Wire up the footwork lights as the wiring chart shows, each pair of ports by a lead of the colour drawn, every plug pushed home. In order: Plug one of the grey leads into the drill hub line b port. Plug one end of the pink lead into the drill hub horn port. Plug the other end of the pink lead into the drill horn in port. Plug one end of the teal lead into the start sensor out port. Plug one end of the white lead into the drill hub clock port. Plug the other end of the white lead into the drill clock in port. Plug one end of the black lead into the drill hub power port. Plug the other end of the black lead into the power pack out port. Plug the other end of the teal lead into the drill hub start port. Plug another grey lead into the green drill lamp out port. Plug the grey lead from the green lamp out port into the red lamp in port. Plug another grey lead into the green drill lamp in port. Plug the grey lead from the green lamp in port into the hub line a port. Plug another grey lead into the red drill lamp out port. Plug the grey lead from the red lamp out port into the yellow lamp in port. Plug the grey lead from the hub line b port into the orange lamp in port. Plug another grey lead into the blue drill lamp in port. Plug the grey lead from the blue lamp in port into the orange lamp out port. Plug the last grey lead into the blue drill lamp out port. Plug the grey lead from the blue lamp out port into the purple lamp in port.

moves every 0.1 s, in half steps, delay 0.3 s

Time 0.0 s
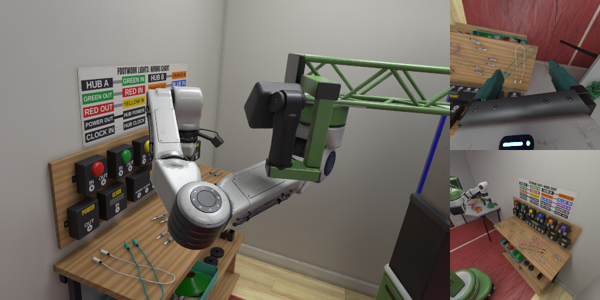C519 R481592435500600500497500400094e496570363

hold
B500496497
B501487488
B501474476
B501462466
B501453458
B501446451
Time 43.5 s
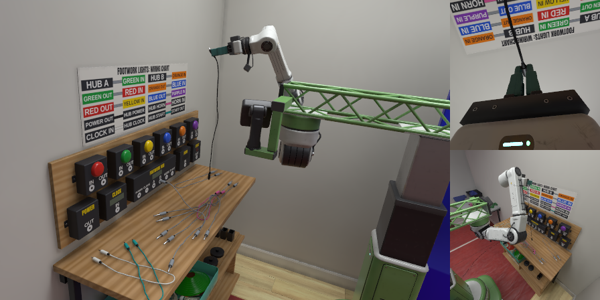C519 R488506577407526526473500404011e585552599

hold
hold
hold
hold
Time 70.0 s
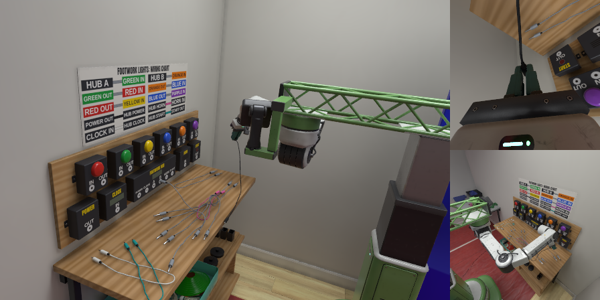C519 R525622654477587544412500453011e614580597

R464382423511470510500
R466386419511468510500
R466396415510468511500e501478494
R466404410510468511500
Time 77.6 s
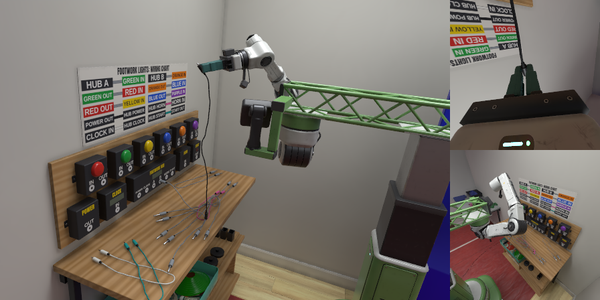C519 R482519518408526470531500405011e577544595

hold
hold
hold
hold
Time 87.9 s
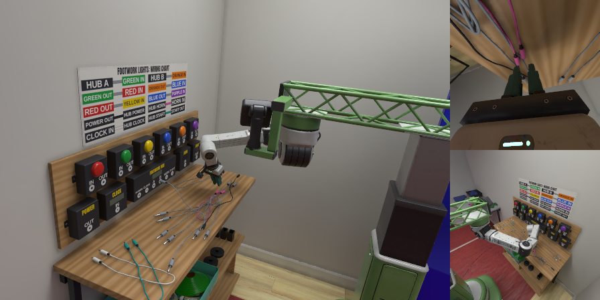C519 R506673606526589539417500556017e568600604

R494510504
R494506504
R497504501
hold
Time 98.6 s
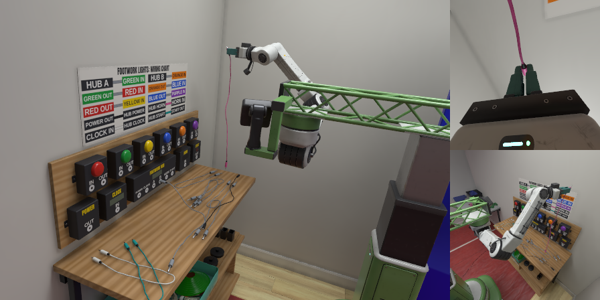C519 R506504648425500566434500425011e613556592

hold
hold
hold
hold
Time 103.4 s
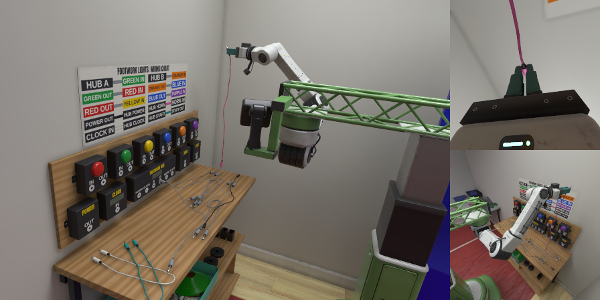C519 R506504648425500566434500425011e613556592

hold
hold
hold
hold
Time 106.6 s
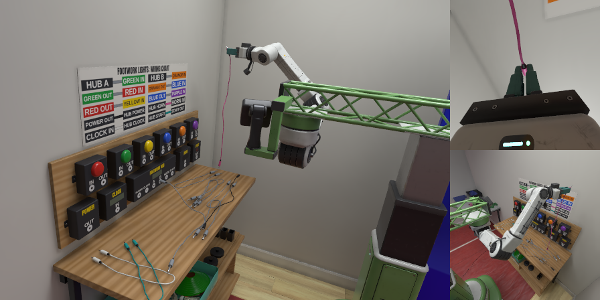C519 R506504648425500566434500425011e613556592

hold
hold
hold
hold
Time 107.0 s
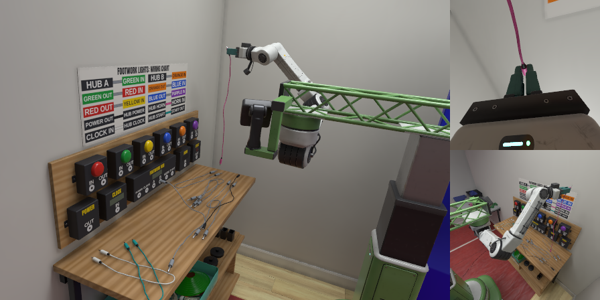C519 R506504648425500566434500425011e613556592

hold
hold
hold
hold
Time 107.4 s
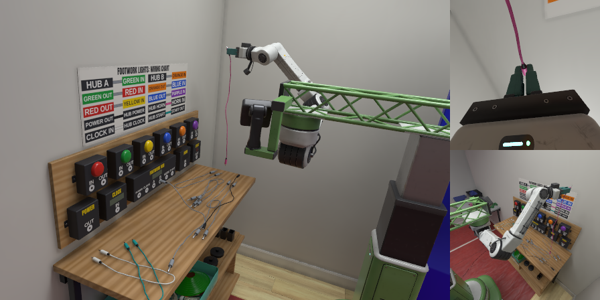C519 R506504648425500566434500425011e613556592

hold
hold
hold
hold
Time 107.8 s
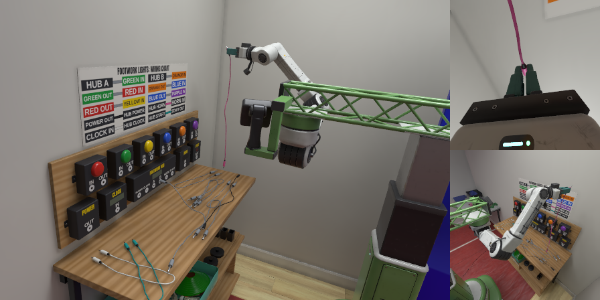C519 R506504648425500566434500425011e613556592

hold
hold
hold
hold
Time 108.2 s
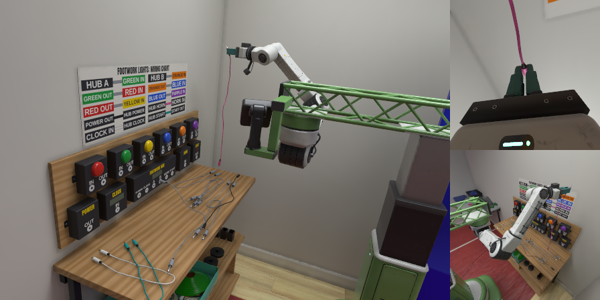C519 R506504648425500566434500425011e613556592

hold
hold
hold
hold
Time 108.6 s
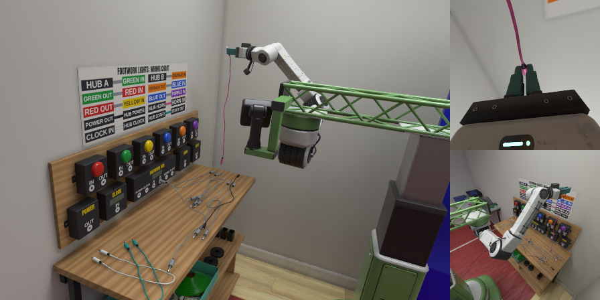C519 R506504648425500566434500425011e613556592

hold
hold
hold
hold
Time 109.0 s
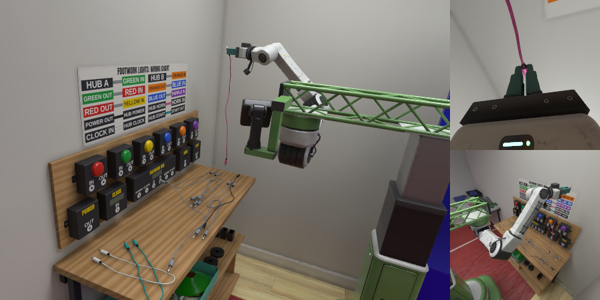C519 R506504648425500566434500425011e613556592

hold
hold
hold
hold
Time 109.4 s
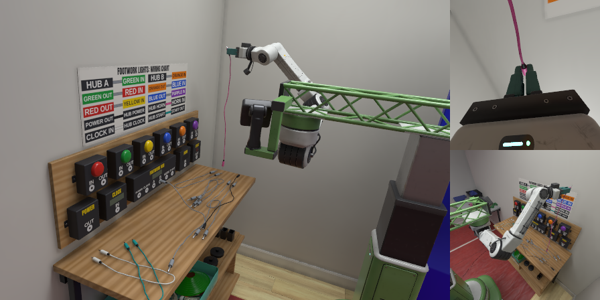C519 R506504648425500566434500425011e613556592

hold
hold
hold
hold
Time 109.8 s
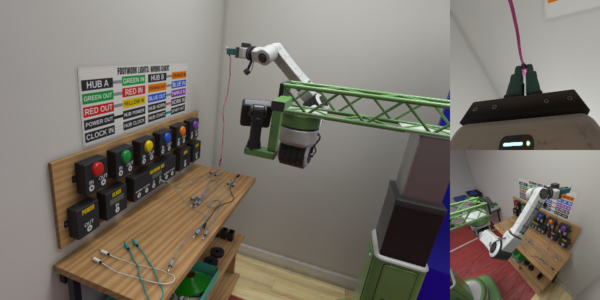C519 R506504648425500566434500425011e613556592

hold
hold
hold
hold
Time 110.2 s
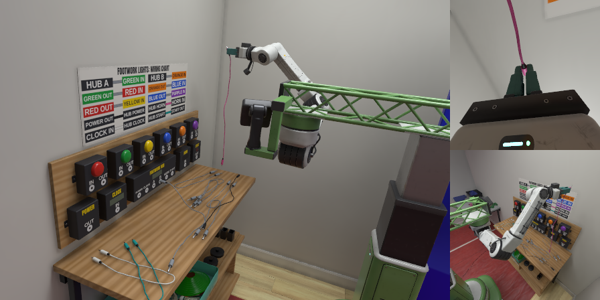C519 R506504648425500566434500425011e613556592

hold
hold
hold
hold
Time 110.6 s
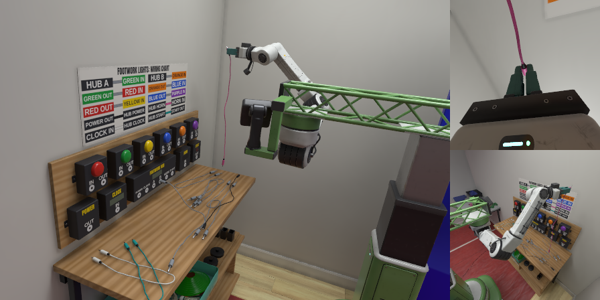C519 R506504648425500566434500425011e613556592

hold
R503500504500502500500
R505502507
R512506512500502500500
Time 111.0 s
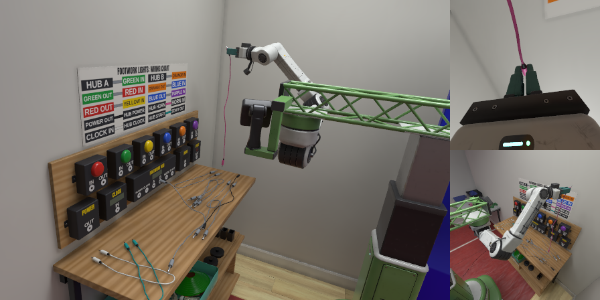C519 R506504648425500566434500425011e613556592

R516508517500504500500
R519508520500504500500
R518508522500504500500
R520510523500504500500
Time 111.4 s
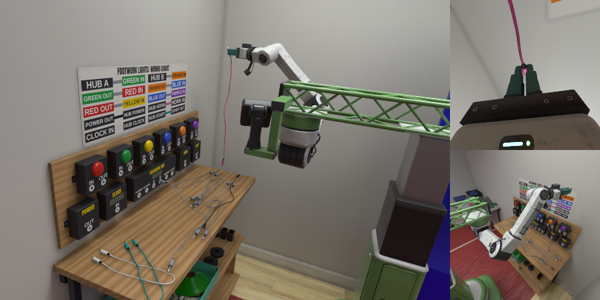C519 R508505650426500568432500426011e613557592

R519510520500504500500
R521508521500506500500
R520508523
R520508523500504500500
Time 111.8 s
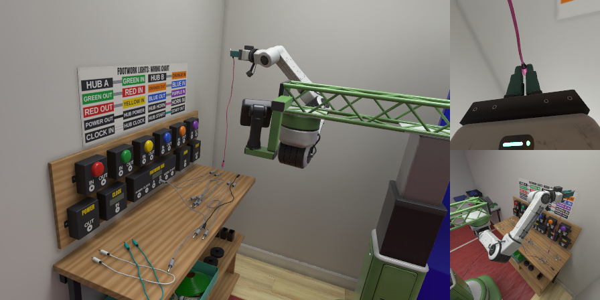C519 R512507654428500570430500428011e615558592

R520510523500504500500
R518508522500506500500
R518508522500506500500
R517512519
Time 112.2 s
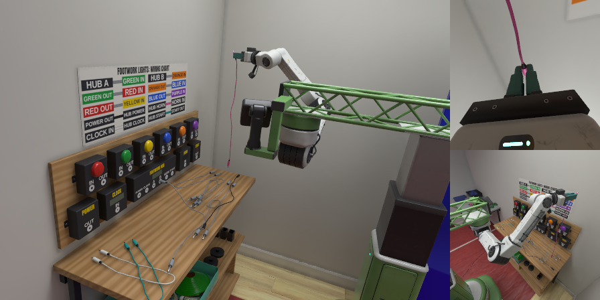C519 R516509659431500572428500431011e616560592

R518520518500504500500
R511538510
R504560500500502500500
R496584489497500496500
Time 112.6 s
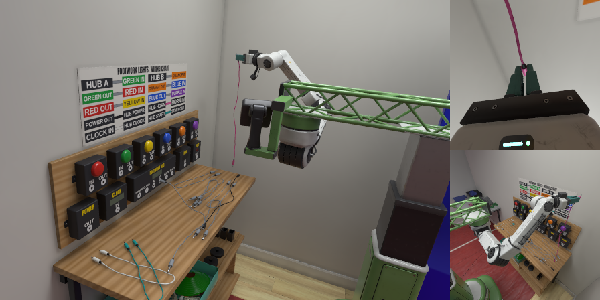C519 R520512663433500574426500433011e618562592

R488600479493498492500e518548500
R473614469483496485500
R462624464472494475500
R453630455464490465500
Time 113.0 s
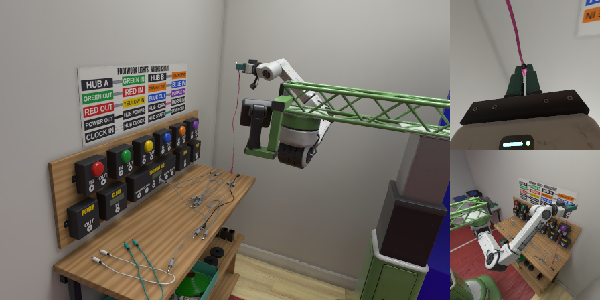C519 R520526663434502575425500434011e622569591

R447636450457488459500
R446638447456488457500
R446636445457488455500
R451634445458488453500
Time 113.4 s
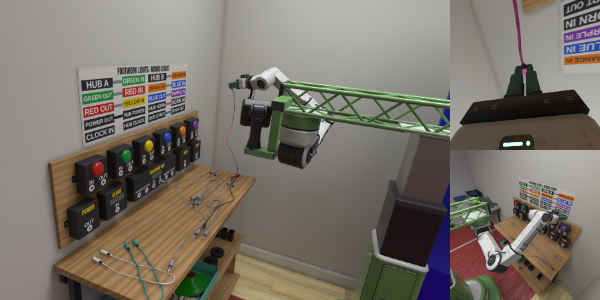C519 R513549656433524570428500431011e622572592

R452632443460488454500
R454626438466488459500
R455616432474488467500
R460604421484486479500
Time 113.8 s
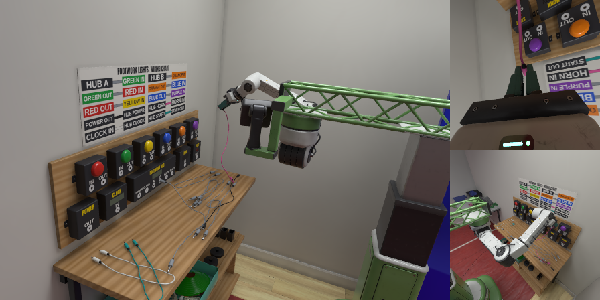C519 R501581643444568548435500424011e612568596

R462596413492486489500e471540515
R465592407497486496500
R463590407498486499500
R466588406498486499500
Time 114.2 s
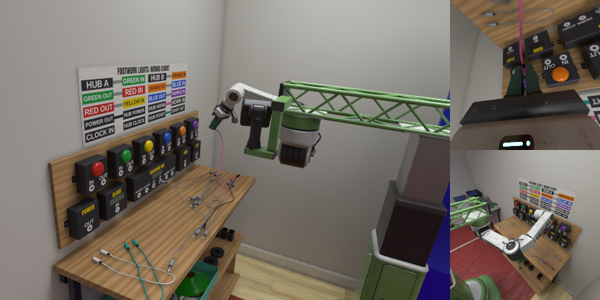C519 R492605628457584531442501418011e599570601

R466588406498486499500
R466588406500486500500
R464588405498486499500
R462586408498486499500
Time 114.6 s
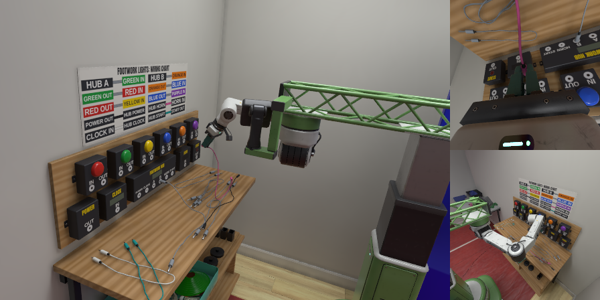C519 R485624609455585526451500413011e594578603

R459584416500486500500e440554504
R446576441500490500500
R430568471500492500500
R414556503
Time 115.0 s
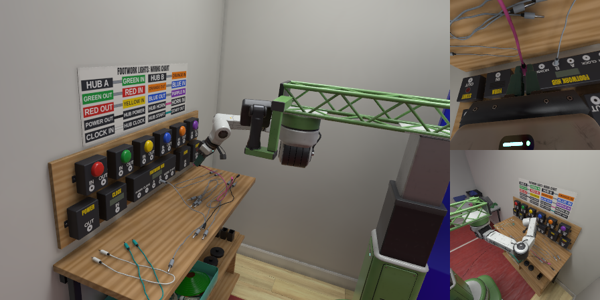C519 R477642590453586521459500409011e584587605

R411544524
R422532529500500500500
R440524527e452522490
R463512517
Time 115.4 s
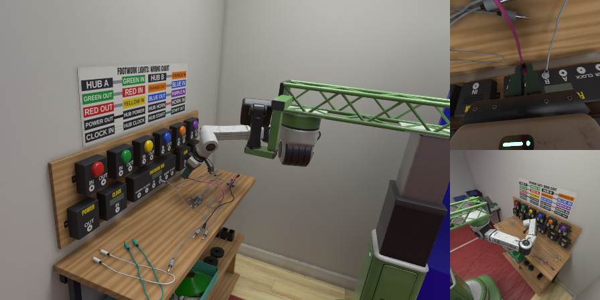C519 R461656585452586518464500407011e568596605

R480504510
hold
hold
hold
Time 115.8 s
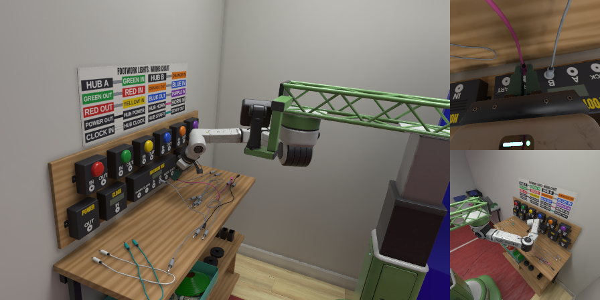C519 R450661589452586518464500407011e557600603

R497500501
R494500504
R489498504
R488498503
R487498505
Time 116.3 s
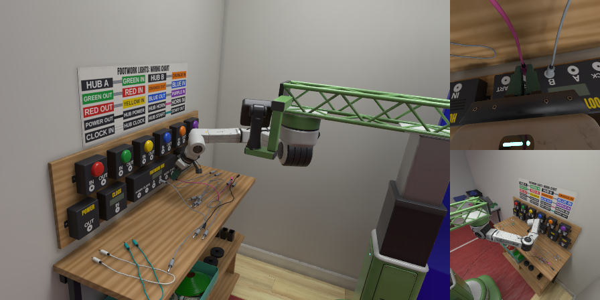C519 R450661590452586518464500407011e556600602

R486498506
R483498507
R479498507
R479498507
